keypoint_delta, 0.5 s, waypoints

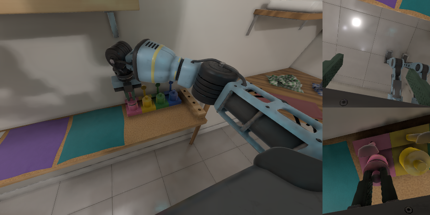R -148 345 400, -4 99 10, 94 1 33, 15. L -401 202 -10, 0 100 0, 94 0 35, 110. Base. Head -20 46. Camera 441, 0 72 70, 100 0 0

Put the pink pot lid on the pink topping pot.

R500504501514501504486500494 L500500500 B500500500
